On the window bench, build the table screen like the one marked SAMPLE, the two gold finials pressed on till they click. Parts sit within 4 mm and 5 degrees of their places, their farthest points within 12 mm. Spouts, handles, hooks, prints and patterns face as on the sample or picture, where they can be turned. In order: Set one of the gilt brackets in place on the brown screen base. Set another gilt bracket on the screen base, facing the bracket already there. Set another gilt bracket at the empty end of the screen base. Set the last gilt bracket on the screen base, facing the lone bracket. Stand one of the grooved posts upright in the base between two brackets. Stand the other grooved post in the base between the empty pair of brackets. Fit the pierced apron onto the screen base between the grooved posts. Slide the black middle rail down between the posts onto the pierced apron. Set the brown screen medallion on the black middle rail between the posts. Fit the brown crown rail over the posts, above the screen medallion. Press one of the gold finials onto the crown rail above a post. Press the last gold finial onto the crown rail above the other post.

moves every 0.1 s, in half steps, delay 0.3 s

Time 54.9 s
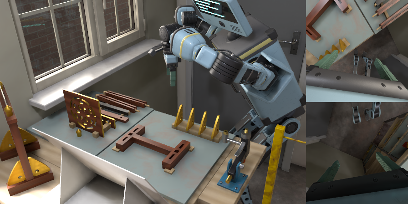C529 R545663662500600501510501400110e544621737 L516653571500600500492500600110e563616512

hold
R500496500e494508498 L500496500e496506499
R500486500e483518493 L500484500e488514498
R500472500e478516489 L500470500e484510499
R500460500e479506487 L502460501499500502500e485498502
R502450501499500502500e484494485 L502450501e488488505
R502442501e486486483 L502442501e489480509
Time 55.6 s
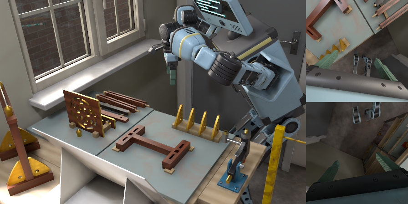C529 R545659662500600500510500400110e542624736 L516649571500600500492500600110e561617512

R502444501e492480485 L500442500e495474509
R500456500e497478489 L500456500500500500500e498472506
R500462500502500501500e502476492 L502462499e501470504
R500456500e504470493 L502454501e505464506
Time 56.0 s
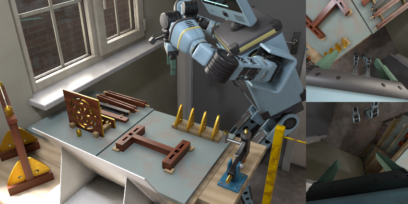C529 R546647662499600500510500400110e539621733 L516636571498600500492500600110e559613514

R502454501499500502500e506470494 L502452501e504462507
R502460501e508474494 L500458500499500502500e506468508
R502462501e510474495 L500462500e506470508
R500460500e512470493 L500460500e510464509
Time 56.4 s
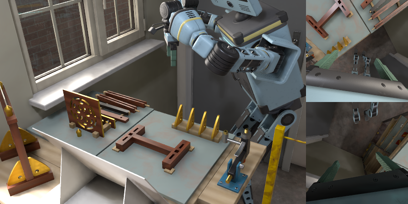C529 R546637662498600500509500400110e540614731 L517626571498600500492500600110e559605515

R500464500e514474494 L500466500e512468510
R498466499e518474495 L500470500501500498500e513470512
R498474499501500498500e525470501 L498476499e514470515
R498488501501500496500e524478503 L496492499499500498500e512482514
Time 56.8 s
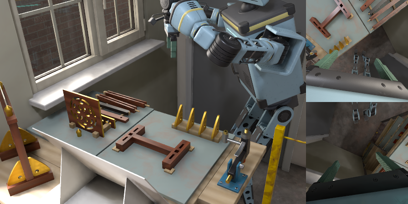C529 R546629662498600500509500400110e542609730 L517618571497600500492500600110e561598517

R496502501501500496500e512494502 L496506499499500496500e503500509
L496508499
hold
hold
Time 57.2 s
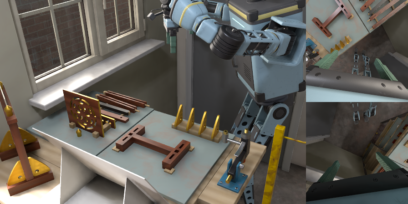C529 R546625662500600501510501400110e547604731 L516615571500600500492500600110e564594520

hold
hold
B501500505
B502501515
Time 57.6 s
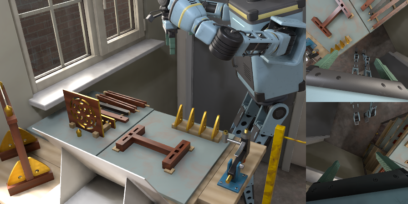C529 R545626662501600501510501400110e546605730 L516616571500600500492500600110e563595520

B504502526
B505503536
B506504545
L500500500 B508504554
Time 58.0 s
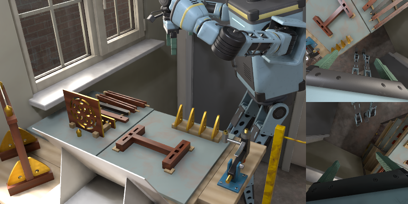C529 R543626658500600501514501401110e542605726 L518616566500600500488500599110e567595517

B509505562
B510505568
B510506573
B511506576
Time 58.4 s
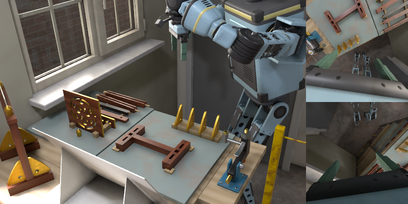C529 R537626642500600501529501404110e524605709 L526616547500600500472500596110e582595506

B511506579
B511506579
B511507578
B511507576
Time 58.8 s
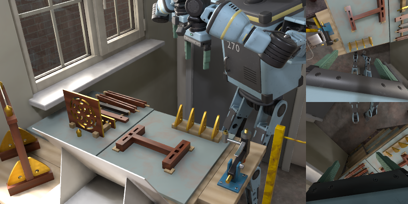C529 R532626617500600501550501414110e504605679 L543616522500600500451500587110e607595495

B510506573
B509505567
B508504561
B508504553
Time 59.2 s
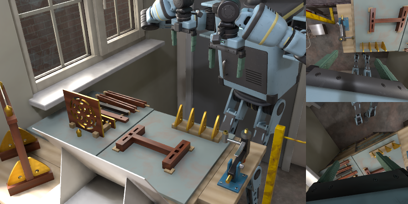C529 R533626590500600501569501428110e492605645 L566616501500600500432500573110e635595490

B507504545
B505503536
B503502526
B502501515
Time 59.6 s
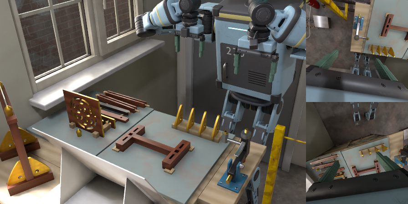C529 R538626573500600501580501440110e488605620 L585616490500600500421500561110e655595491

hold
hold
hold
hold
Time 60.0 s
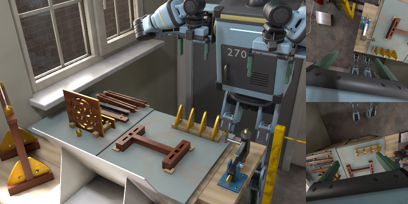C529 R540626568500600501583501444110e487605612 L592616487500600500418500557110e661595492

hold
R501502498 L500500500
R506510487
R519526466499502498500e509506478
R533546441497504497500e518508462
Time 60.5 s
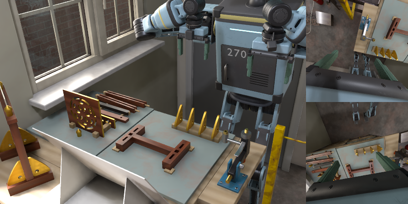C529 R540626568500600501583501444110e487605612 L591616487500600500418500557110e661595492

R547570420497504497500e527514446
R555588408494504498500e534520435
R559602409493504502500e539522434
R557604417490502505500e542522438
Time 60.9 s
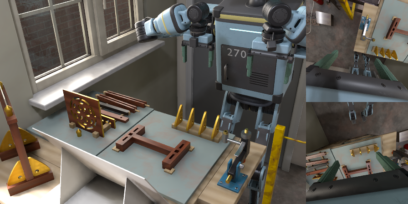C529 R547635556501600499582499442110e491607604 L591616488500600500418500557110e661595492

R551594430488498505500e541520448
R539578447490496505500e533518460
R524550468493498504500e522510475
R511524485
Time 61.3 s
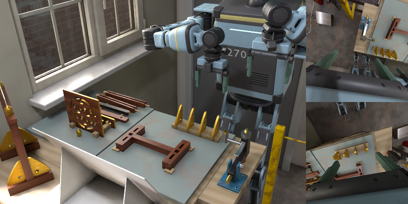C529 R559657538499600494581497442110e500612590 L591616487500600500418500557110e661595491

hold
hold
hold
R501504498498498501460 L500504500
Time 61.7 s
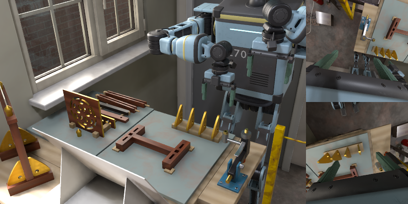C529 R562664534497600491582497443110e503613587 L591616487500600500418500557110e661595492

R500522487496498507460 L498516501503496509500e520506498
R497544474493498510460 L494536505509494519500e540524493
R495554467490498512460 L490560505514488536500
R495552469490498512461 L483574509519484548500
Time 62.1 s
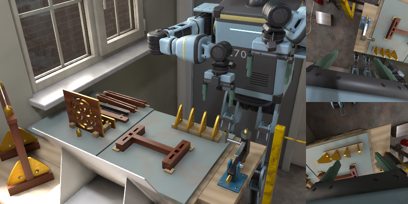C529 R562666533495599489582498443089e504614586 L591617488498600501417498556110e662595491

R498528480493498508500 L479548514520480556500
R500508494 L474516517519480560500
L471494518519480560500
L469484518520480558500
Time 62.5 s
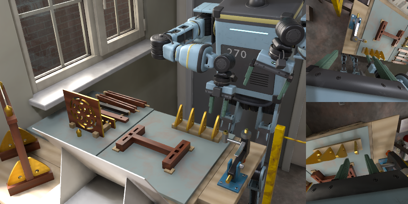C529 R561676527488598483583501445035e507618584 L587630490465593511418464544110e677609490

L470482516520480558500
L469486518520482558500e560542523
L470508522522486551500
L471526527524490539500
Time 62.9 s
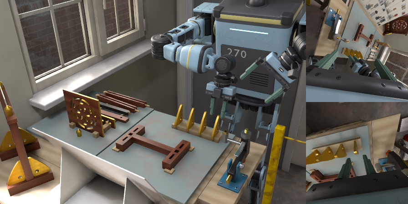C529 R561676527488598483583501445035e507618584 L581627494427567515438426525110e692620493

L480522517516496522500
hold
hold
L502502501500500500500
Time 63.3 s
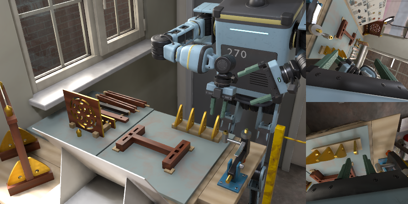C529 R561676527488598483583501445035e507618584 L576630499410541517460409508110e699629497

hold
L500500500
hold
hold
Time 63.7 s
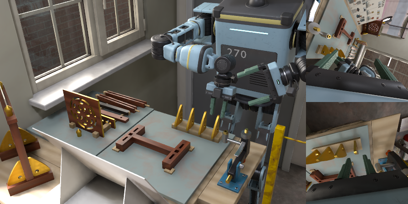C529 R561676527488598483583501445035e507618584 L576630499410540517461408508110e699629497

L498500499
hold
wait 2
R500512500
R502528501
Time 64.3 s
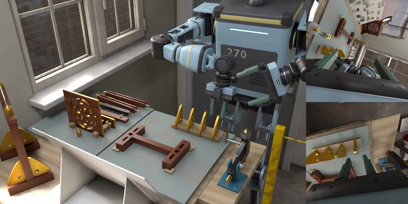C529 R561676527488598483583501445035e507618584 L575630499410540517461408508110e699629497

R502540501
R500546500
R500548500
R500544500
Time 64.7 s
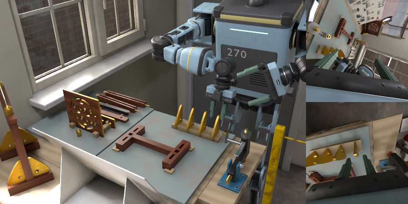C529 R561681527488598483583501445035e507620584 L575630499410540517461408508110e699629497

R500532500
R500520500
hold
hold
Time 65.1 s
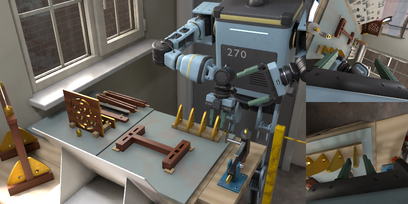C529 R561690527488598483583501445035e508625584 L575630499410540517461408508110e699629497

R500500500
hold
R500500500501502498464
hold
R500500500500500500500
hold
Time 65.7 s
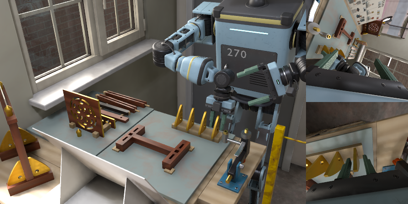C529 R561691527488598483583500445035e508626584 L575630499410540517461408508110e699629497

R500500500
hold
hold
hold
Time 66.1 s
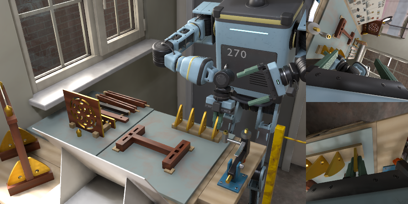C529 R561691527488598483583500444007e508626584 L575630499410540517461408508110e699629497

R500490500
R500478500
R499460498498500499500
R496444493497500497500
R486430479491500487500
R476426463485500481500
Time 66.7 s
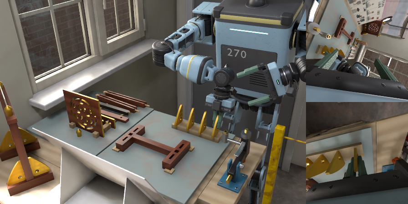C529 R561688527489598483583500444007e507624584 L575630499410540517461408508110e699629497

R456440451488500484500
R439464446494500492500
R422486441501500502500
R414502440509500511500
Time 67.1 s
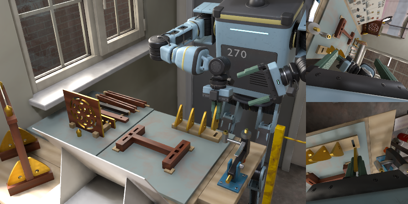C529 R557673521498597475583488445007e502618588 L575630499410540517461408508110e699629497

R409510441510500514500 L500500500
R409512441510500514500
R412512440507500511500
R414512438504500507500
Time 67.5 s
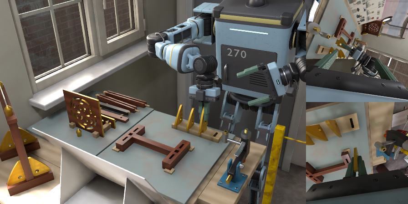C529 R540671508495598479583492445007e504616586 L575630499410540517461408508110e699629497

R421514443
R433514446
R450520460499500502500
R473530477 L500500500
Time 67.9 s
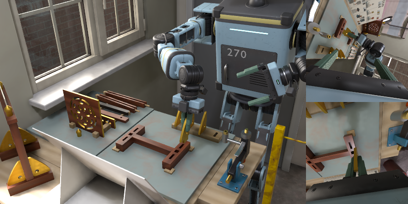C529 R521674495489598484583500445007e513616578 L575630499410540517461408508110e699629497

R490530491
R497516497
hold
hold
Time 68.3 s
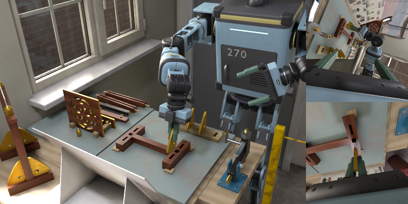C529 R512679488489598484583500445007e520619573 L575630498410540517461408508110e699629497

hold
R502510501
R499518502
R500524500
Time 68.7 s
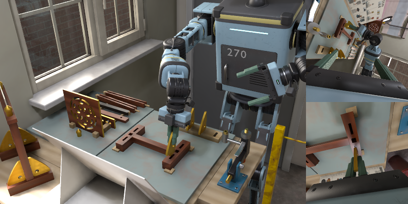C529 R512680487488598484583501445007e520619573 L575630499410540517461408508110e699629497

R500524500
R502524501
R500524500
R500524500
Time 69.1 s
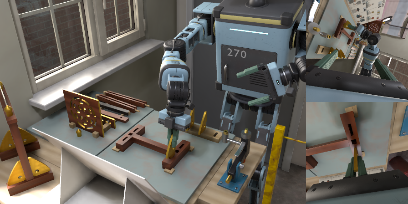C529 R512684488488598483583500444007e521621573 L575630499410540517461408508110e699629497

R500520500
R500516500
hold
hold
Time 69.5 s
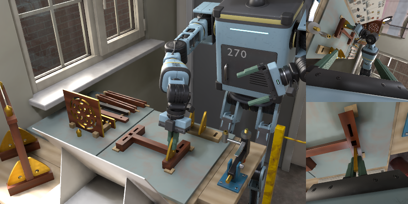C529 R512686488488598483583500444007e522623573 L575631499410540517461408508110e699629497

hold
R500514500
R500518500502498499500
R500520500
R500522500
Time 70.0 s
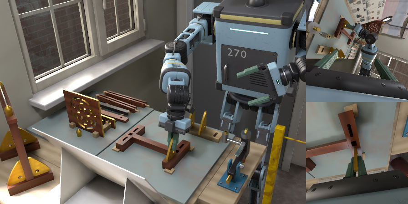C529 R512687488488598483583500444007e522623573 L575630499410540517461408508110e699629497

hold
hold
R500516500
R500512500
